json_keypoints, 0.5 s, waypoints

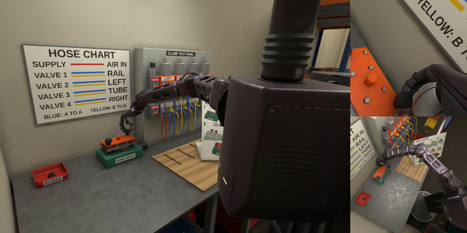R 479 -585 124, 0 0 -100, 90 -44 0, 27, tips 12 18 105, 21 57 106, 5 58 105, -8 33 55, -18 33 50. Base. Camera 203 325 497, 4 -95 -30, -100 -5 4
{"arm": {"points": [478.8, -584.7, 243.9, 457.4, -574.7, 123.9, 500.0, -595.3, 123.9], "thumb": [12.4, 17.7, 104.9], "index": [20.8, 57.0, 105.9], "middle": [5.2, 58.3, 105.1], "ring": [-8.1, 33.5, 55.3], "little": [-17.9, 32.7, 49.9]}, "base": [0.0, 0.0, 0.000]}

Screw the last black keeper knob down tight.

{"arm": {"points": [478.6, -584.8, 243.8, 470.5, -571.4, 123.8, 486.1, -597.2, 123.7], "thumb": [13.4, 29.5, 102.7], "index": [19.4, 51.4, 104.6], "middle": [5.3, 54.0, 103.9], "ring": [-8.1, 33.5, 53.3], "little": [-17.4, 32.7, 47.9]}}
